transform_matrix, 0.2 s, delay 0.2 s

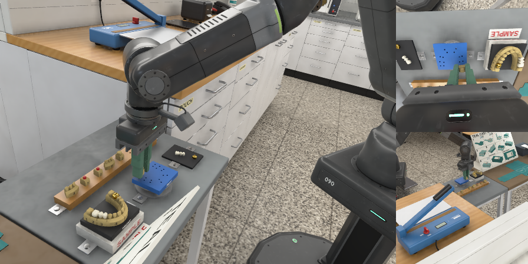R 626 -241 57, 0 0 -100, 82 57 0, 15. Camera 826 195 429, -53 -69 -49, -83 53 14
matrix: -0.575 0.818 -0.003 0.626 0.818 0.575 -0.001 -0.241 0.001 -0.003 -1.000 0.057; gripper: 0.015

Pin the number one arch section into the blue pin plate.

matrix: -0.575 0.818 -0.003 0.626 0.818 0.575 -0.002 -0.241 0.000 -0.003 -1.000 0.048; gripper: 0.000
